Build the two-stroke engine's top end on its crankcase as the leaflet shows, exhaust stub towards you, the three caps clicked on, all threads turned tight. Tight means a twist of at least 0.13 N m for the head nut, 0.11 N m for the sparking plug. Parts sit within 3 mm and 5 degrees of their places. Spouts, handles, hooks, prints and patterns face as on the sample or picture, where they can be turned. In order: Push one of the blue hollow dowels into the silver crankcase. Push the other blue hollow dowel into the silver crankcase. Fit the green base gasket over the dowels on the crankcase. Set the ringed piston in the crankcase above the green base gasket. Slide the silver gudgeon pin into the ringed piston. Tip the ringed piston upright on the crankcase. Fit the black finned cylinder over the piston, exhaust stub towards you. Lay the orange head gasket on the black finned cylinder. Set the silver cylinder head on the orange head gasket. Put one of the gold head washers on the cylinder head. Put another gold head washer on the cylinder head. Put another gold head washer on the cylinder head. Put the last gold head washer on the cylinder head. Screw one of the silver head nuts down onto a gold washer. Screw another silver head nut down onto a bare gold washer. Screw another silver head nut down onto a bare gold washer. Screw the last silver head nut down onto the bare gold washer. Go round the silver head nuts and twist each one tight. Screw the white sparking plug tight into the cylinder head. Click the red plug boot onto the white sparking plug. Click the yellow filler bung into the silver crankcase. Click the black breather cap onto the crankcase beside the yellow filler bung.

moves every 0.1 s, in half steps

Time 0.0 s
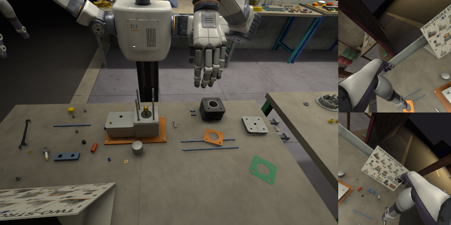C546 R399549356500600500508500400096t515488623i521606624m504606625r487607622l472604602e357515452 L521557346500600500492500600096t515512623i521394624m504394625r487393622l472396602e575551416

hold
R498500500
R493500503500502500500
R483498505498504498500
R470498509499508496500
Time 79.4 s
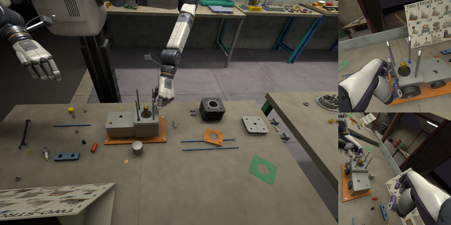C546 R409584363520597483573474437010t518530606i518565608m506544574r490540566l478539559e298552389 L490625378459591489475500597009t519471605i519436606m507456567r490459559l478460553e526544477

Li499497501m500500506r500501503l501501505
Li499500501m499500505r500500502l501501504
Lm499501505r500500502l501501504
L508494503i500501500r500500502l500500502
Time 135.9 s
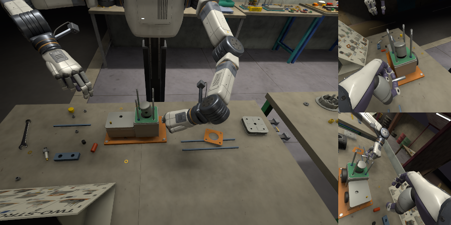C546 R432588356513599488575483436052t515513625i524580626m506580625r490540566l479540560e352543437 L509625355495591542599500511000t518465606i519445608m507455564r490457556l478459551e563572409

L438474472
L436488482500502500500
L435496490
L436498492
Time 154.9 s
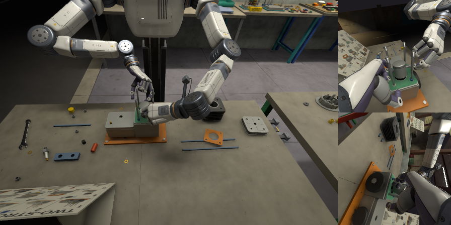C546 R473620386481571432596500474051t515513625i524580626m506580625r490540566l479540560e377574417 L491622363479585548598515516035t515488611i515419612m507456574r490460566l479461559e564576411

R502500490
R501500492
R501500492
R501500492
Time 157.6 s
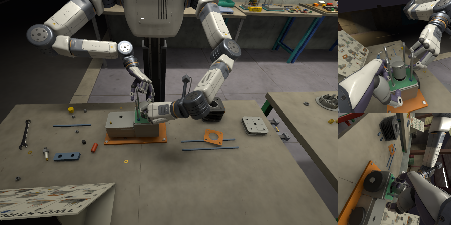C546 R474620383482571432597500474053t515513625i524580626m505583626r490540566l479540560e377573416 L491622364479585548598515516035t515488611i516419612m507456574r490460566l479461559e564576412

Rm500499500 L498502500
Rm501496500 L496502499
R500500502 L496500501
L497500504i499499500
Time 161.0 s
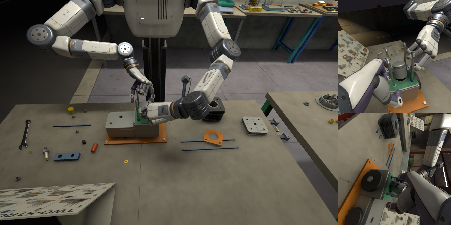C546 R474620380482571432596500474051t515513625i524580626m506580626r490540566l479540560e378573416 L490622363479585548598515516035t515488611i515419612m507457574r490460566l479461559e563576411

R497498526 L502500476
R495496548m500501500e499508508 L504500454
R495496538 L501498464
hold
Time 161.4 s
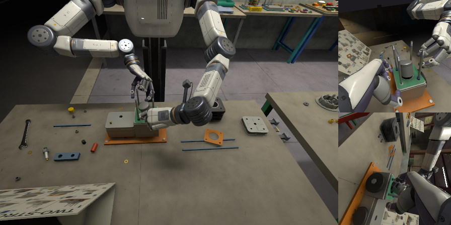C546 R473619387481571432596500474052t515513625i524580626m506580626r490540566l479540560e377574417 L491622357479585548598515516035t515488611i515419612m507457574r490460566l479461559e556573408

Rm500499500
hold
R502500500
hold
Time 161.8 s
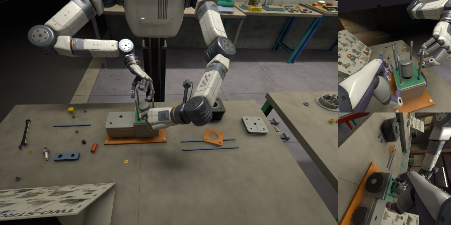C546 R474619387481571432596500474051t515513625i524580626m506580626r490540566l479540560e377574417 L491622357479585548598515516035t515488611i515419612m507457574r490460566l479461559e556573408

hold
hold
hold
L498500512
L498500524
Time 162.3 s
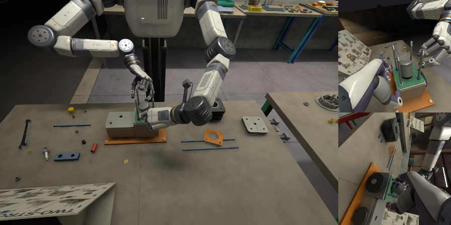C546 R474619387481571432596500474051t515513625i524580626m506580626r490540566l479540560e377574417 L491622358479585548598515516035t515488611i515419612m507457574r490460566l479461559e557574408

L496502530
L497502526
L499500518
L501500508
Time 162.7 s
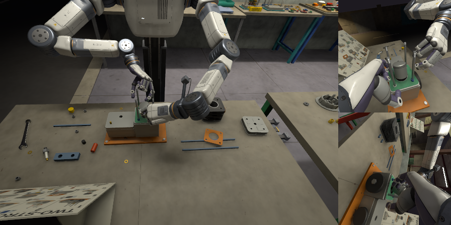C546 R474619387481571432596500474051t515513625i524580626m506580626r490540566l479540560e377574417 L490622363479585548598515516035t515488611i515419612m507457574r490460566l479461559e563576411

L499500504
L499500504
L499500504
L501500504
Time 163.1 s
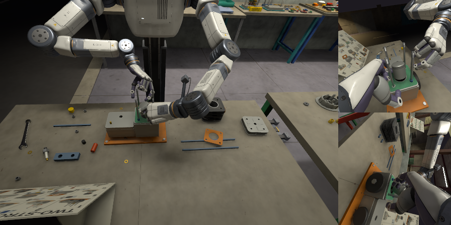C546 R474619387481571432596500474051t515513625i524580626m506580626r490540566l479540560e377574417 L490622364479585548598515516035t515488611i515419612m507457574r490460566l479461559e564577412

hold
hold
hold
hold
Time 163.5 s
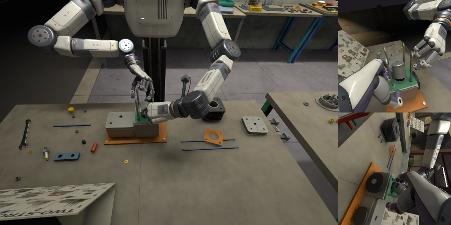C546 R474619387481571432596500474051t515513625i524580626m506580626r490540566l479540560e377574417 L490622364479585548598515516035t515488611i515419612m507457574r490460566l479461559e564577412

R500454498509506494500 L501490474500490500500t500498500i500502500
R498410498519512485500 L505480450502480502500t500493499i501507499m500500498r500500498l500500499e492480488
R495392495524514480500 L505470460502472502500t500497500i500502500m499500500r499500500l500501500
R490398490524514480500e478432488 L505466487502466502500t501494499i501505499m500500498r500499498l500500499
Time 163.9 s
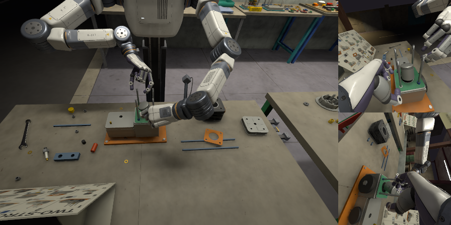C546 R473605387484579441594494467051t515513625i524580626m506580626r490540566l479540560e375567415 L490618357472585546595516528028t515483611i516424611m506457573r490460565l479461559e565574411

R475412479524514480500 L504460503502462502500t501490498i501509497m500500497r500500497l501500497
R460426466526514478500 L505458505503460505500t501490498i502510497r500500497
R438454452526514478500 L503460505503462505500t500507500i500494499m500500503r500500502l500500502
R420476440526514480500 L500462502504462503500t500510499i499489500r500500502l500500502
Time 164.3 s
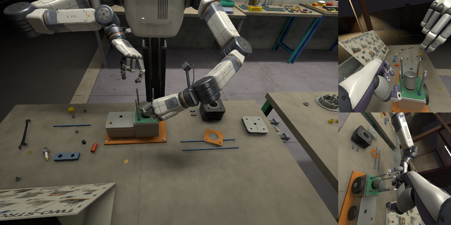C546 R466590381492591458589488456051t515513625i524580626m506580626r490540566l479540560e365554420 L491610357459583537583517553018t516477609i517430609m506457571r490460563l479461557e578575417

R411490433524514480500 L500462502502462502500r500500502
R411494433524514480500 L502462502502462502500r500500502l500500501e551476522
R412498435524512480500 L504462503504462503500
R413498433522512480500 L504462503504462503500r500500501
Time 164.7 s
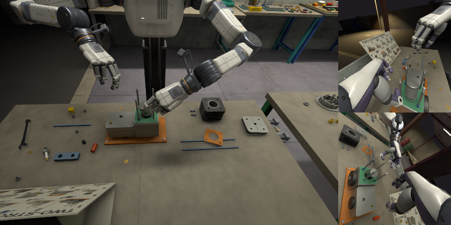C546 R447588367502597475582484445051t515513625i524580626m506580626r490540566l479540560e355548433 L491601357449582526565517574031t516485608i516420609m506457574r490460566l479461559e588571421

R411498433522514480500 L503466507503462505500
R418500440522514482500 L502470513503462505500
R446500462514508488500 L503476519504460503500
R482500487 L503480525504462503500
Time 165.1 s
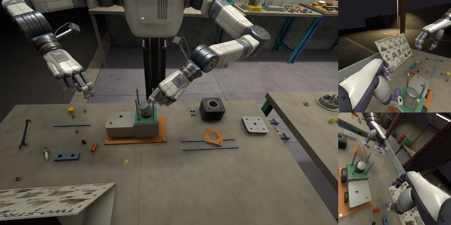C546 R431588356513598488575482436051t515513625i524580626m506580626r490540566l479540560e353547437 L491595359442580512541517590031t516485608i516420609m506457574r490460566l479461559e596566425

L506488532504462503500
L508494536504462503500
L507500540501460504500
R500500500 L506504544501460504500
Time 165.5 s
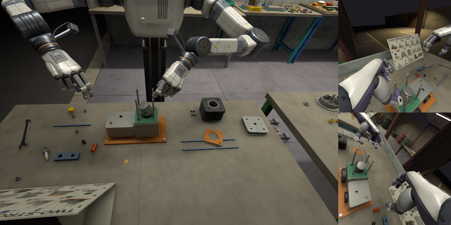C546 R432588356513598489575483436051t515513625i524580626m506580626r490540566l479540560e353547437 L492593365439579498518516597031t516485608i516420609m506457574r490460566l479461559e599572431

L506512546504462503500
L506522546504464503500
L505550540502468502500
L503580529502476502500e485558538
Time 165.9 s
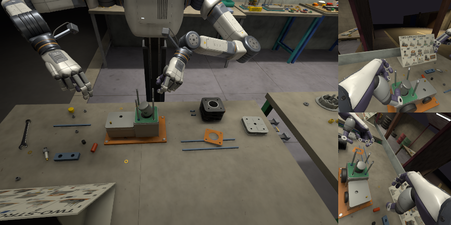C546 R431588356513598489575483436051t515513625i524580626m506580626r490540566l479540560e353547437 L494598375440578481488514598031t516485608i516420609m506457574r490460566l479461559e596583437

L501602516502486500500e489550539
L497606506e489544537
L482592499e477542524
L468570498e466538508
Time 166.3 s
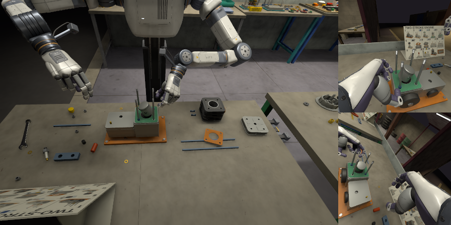C546 R432588356513599489575483436051t515513625i524580626m506580626r490540566l479540560e353547437 L492619377441578478482513597031t516485608i516420609m506457574r490460566l479461559e593593444

L472538499e474524499
hold
hold
L502500500
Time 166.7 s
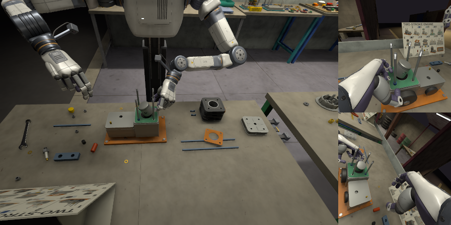C546 R431588356513599489575483436051t515513625i524580626m506580626r490540566l479540560e353547437 L489624377441578478482513597031t516485608i516420609m506457574r490460566l479461559e590596444

hold
hold
L496500499
L492500497
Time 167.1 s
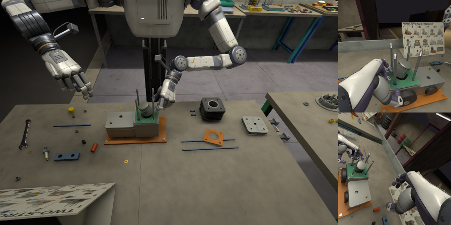C546 R431588356513599489575483436051t515513625i524580626m506580626r490540566l479540560e353547437 L489624377441578478482513597031t516485608i516420609m506457574r490460566l479461559e589596444

L492502497
L494504499
L496506499
L498504500
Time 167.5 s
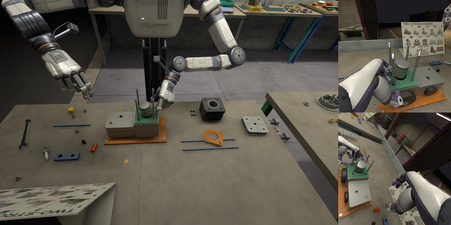C546 R431588356513599489575483436051t515513625i524580626m506580626r490540566l479540560e353547437 L487625376441578478482513597031t516485608i516420609m506457574r490460566l479461559e588597444

L498504500
L498504502
L498504502
L498504500
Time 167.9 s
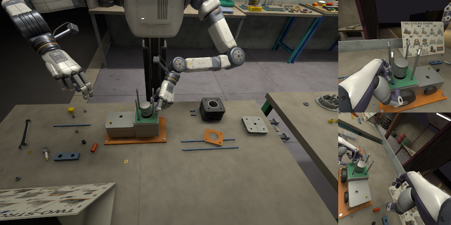C546 R431588356513599489575483436051t515513625i524580626m506580626r490540566l479540560e353547437 L487626377441578478482513597031t516485608i516420609m506457574r490460566l479461559e588597444

L498504500
L498504500
hold
hold
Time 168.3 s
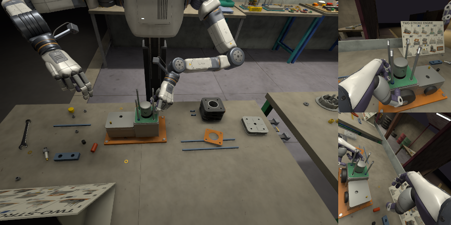C546 R431588356513599489575483436051t515513625i524580626m506580626r490540566l479540560e353547437 L487626377441578478482513597031t516485608i516420609m506457574r490460566l479461559e587598444

hold
hold
L500502500
L498502500
L498502500
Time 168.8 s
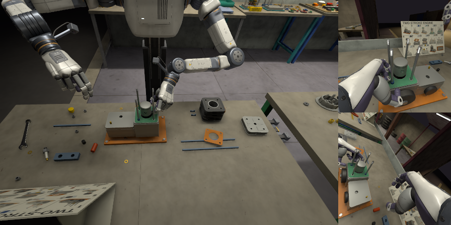C546 R431588356513599489575483436051t515513625i524580626m506580626r490540566l479540560e353547437 L487627377441578478482513597031t516485608i516420609m506457574r490460566l479461559e587598444

hold
hold
hold
hold
hold
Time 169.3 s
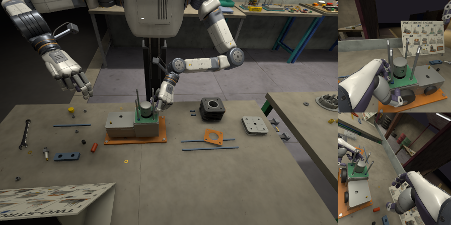C546 R431588356513599489575483436051t515513625i524580626m506580626r490540566l479540560e353547437 L486627376441578478482513597031t516485608i516420609m506457574r490460566l479461559e587598444

L504500501
L508500499
L512500500
L512500502
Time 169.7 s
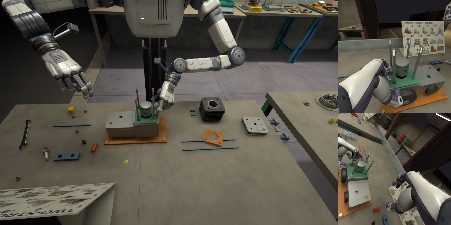C546 R431588356513599489575483436051t515513625i524580626m506580626r490540566l479540560e353547437 L488627376441578478482513597031t516485608i516420609m506457574r490460566l479461559e588597445

L506500501
hold
hold
L518500501
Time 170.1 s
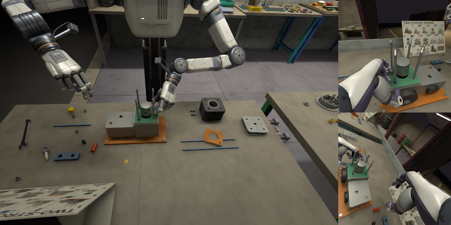C546 R431588356513599489575483436051t515513625i524580626m506580626r490540566l479540560e353547437 L489627377441578478482513597031t516485608i516420609m506457574r490460566l479461559e589597445

L534496502
L534482504e531476508
L522466502e523476498
L508474499e513484494
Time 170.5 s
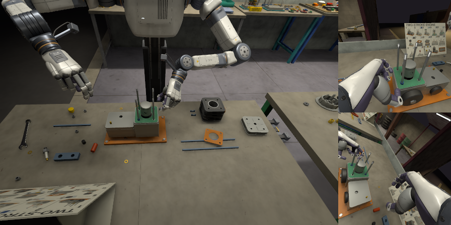C546 R432588356513599489575483436051t515513625i524580626m506580626r490540566l479540560e353547437 L495622377441578478482514597031t516485608i516420609m506457574r490460566l479461559e594593447

L502490500
hold
L500500500
hold
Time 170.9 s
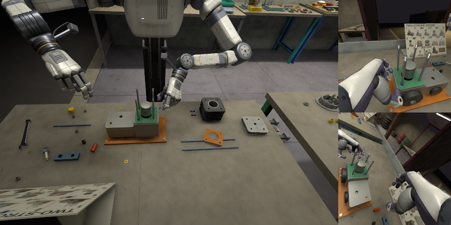C546 R431588356513599489575483436051t515513625i524580626m506580626r490540566l479540560e353547437 L495622377441578478482513597031t516485608i516420609m506457574r490460566l479461559e595592446

hold
Lt500501501i500499502m500500501
Lt501505507i500494509m499499511
Lt502513514i502484515m498485535
Lt499521513i505480512m499463546
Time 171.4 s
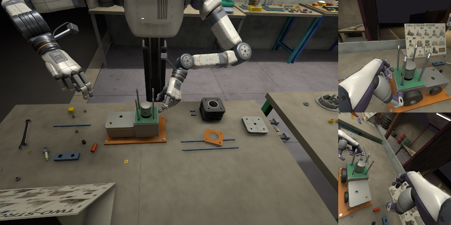C546 R431588356513599489575483436051t515513625i524580626m506580626r490540566l479540560e353547437 L495622377441578478482513597052t518495620i517406623m505450601r490460566l479461559e595592446

Lt498519507i507484505m501443535
Lt499512501i506493500m502455514
Lt499505499i503497499m501473501
Lt500503500
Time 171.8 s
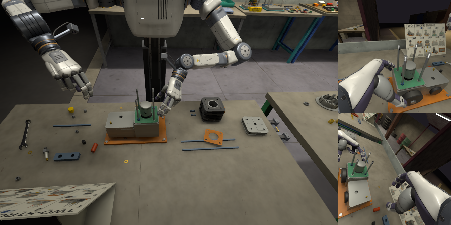C546 R431588356513599489575483436051t515513625i524580626m506580626r490540566l479540560e353547437 L495622377441578478482513597096t516510623i523395624m506398626r490460566l479461559e595592446

Lm500496500
Lt500501500
hold
L510500502499506496500t500483502i500517502m500512500
L525500507498520489500t500488502
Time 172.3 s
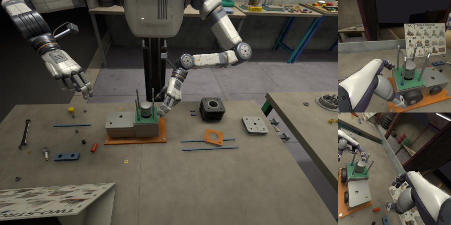C546 R431588356513599489575483436051t515513625i524580626m506580626r490540566l479540560e353547437 L495622377441578479482513597096t515512623i523395624m506394626r490460566l479461559e596592446

L537500509497530485500t500487500i500514500m500511499
L541500512497532483500t500491500i500510500m500512500
L541500512497532483500t500491500i500511500m500512500
L541500512499534484500t500489500i500506500m500512500
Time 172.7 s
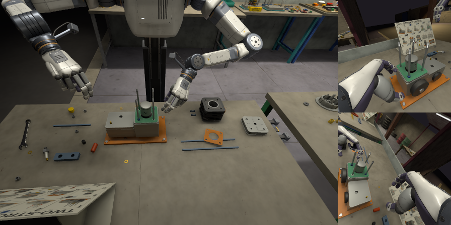C546 R432588356513599489575483436051t515513625i524580626m506580626r490540566l479540560e353547437 L504622380448584489507517598061t515492625i523418626m506414625r490460566l479461559e605580447

L541500512499534482500t500491500i500504500m500506500
L541500512497532481500t500498500i500503500m500505500
L539500511497532483500t500497500m500504500e526432493
L539500511499532484500i500502500m500502500
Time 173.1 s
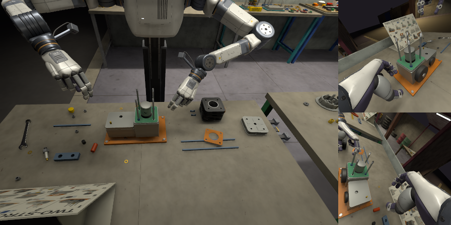C546 R431588356513599489575483436051t515513625i524580626m506580626r490540566l479540560e353547437 L512623383458591499532516593048t515485625i523423626m506422625r490460566l479461559e612566446

L539500511499534482500t501484497i500508499m500507498r500500498l500500498
L538500513499534482500t500495499i500503499m500503499r500500499l501500500
L539500511497532483500t500503500i500498500m500499501r500500501l500500501
L538500513497532483500r500500501l500500501
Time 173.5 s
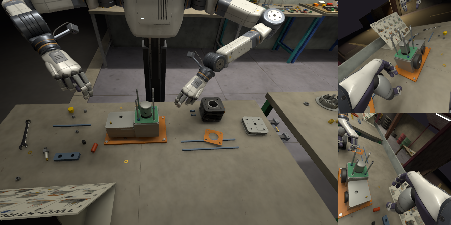C546 R431588356513599489575483436051t515513625i524580626m506580626r490540566l479540560e353547437 L520623385469595506553512584034t516476624i523427625m506426624r490460565l479461559e615553445

L538502513497534481500
L538502513499534482500
L536502513499532484500
L538500513497532483500e502478502
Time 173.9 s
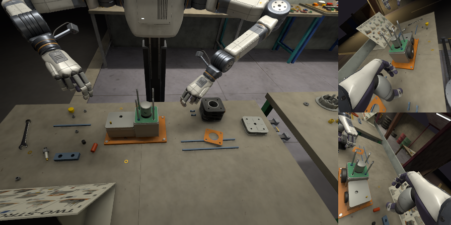C546 R431588356513599489575483436051t515513625i524580626m506580626r490540566l479540560e353547437 L530623389485598511574504567044t515483624i523424625m506424626r490460566l478461560e616545445

L538500515497534483500
L538500515497534481500
L538502515499534482500
L538502513499534484500
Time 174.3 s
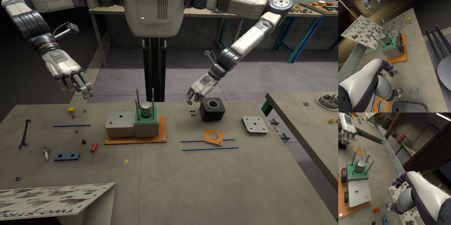C546 R431588356513599489575483436051t515513625i524580626m506580626r490540566l479540560e353547437 L539623392500599511588495547044t515483624i523424625m506424626r490460566l478461560e617543446

L538502513497534483500
L536502513497532481500
L538502515497532481500
L538502515497532481500
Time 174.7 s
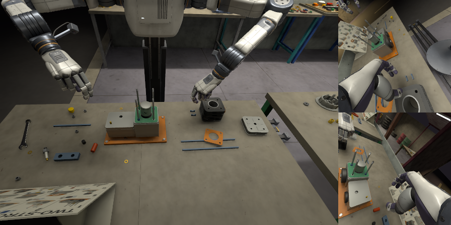C546 R431588356513599489575483436051t515513625i524580626m506580626r490540566l479540560e353547437 L547624395515599507595484525044t515483624i523424625m506424626r490460566l478461560e618542447

L536512513499530484500
L530532512498526487500e497498493
L519536508499518492500e496504491
L508518503
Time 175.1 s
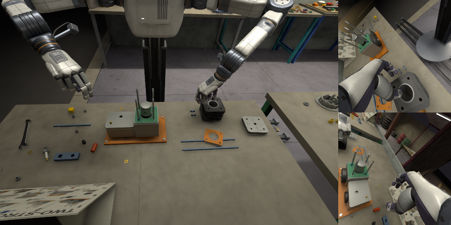C546 R431588356513599489575483436051t515513625i524580626m506580626r490540566l479540560e353547437 L554628397524597502597475508044t515483624i523424625m506424626r490460566l478461560e618541447

hold
hold
hold
L500518498
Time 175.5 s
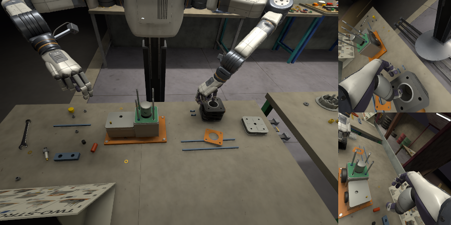C546 R431588356513598489575483436051t515513625i524580626m506580626r490540566l479540560e353547437 L554629397525597502596475507044t515483624i523424625m506424626r490460566l478461560e617542447

L500538498
L500542500
L500534500
L500528500
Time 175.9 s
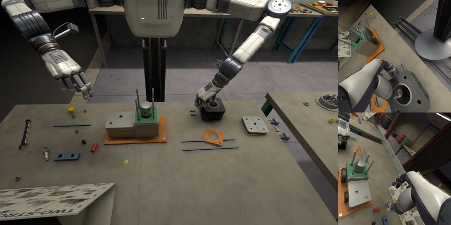C546 R431588356513599489575483436051t515513625i524580626m506580626r490540566l479540560e353547437 L554637397525597502596475507044t515483624i523424625m506424626r490460566l478461560e616545445

L500526500
L500526502
L500524500
L500516500
